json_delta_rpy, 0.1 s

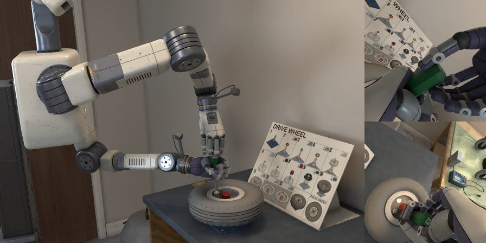R 542 -61 1107, 2 33 -94, -5 -94 -34, 27, tips 15 25 125, 21 66 126, 3 68 125, -12 61 121, -28 63 110. L 557 -116 1053, 23 -97 -4, -97 -23 6, 10, tips 15 -7 124, 19 -31 82, 6 -33 82, -9 -31 79, -19 -32 72. Base. Camera 85 -1429 1562, 24 94 -24, 96 -26 -6

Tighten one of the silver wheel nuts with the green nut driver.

{"right": {"position": {"x": 0.4, "y": -0.2, "z": 0.1}, "rotation": {"roll": 0.2, "pitch": 0.0, "yaw": 6.1}, "grip": 0.32, "thumb": {"thumb_x": 0.0, "thumb_y": -2.5, "thumb_z": 0.2}, "index": {"index_x": 0.1, "index_y": 2.7, "index_z": 0.1}, "middle": {"middle_x": -0.1, "middle_y": 2.6, "middle_z": 0.2}, "ring": {"ring_x": 0.0, "ring_y": 2.0, "ring_z": 0.0}, "little": {"little_x": 0.0, "little_y": 2.0, "little_z": 0.0}}}
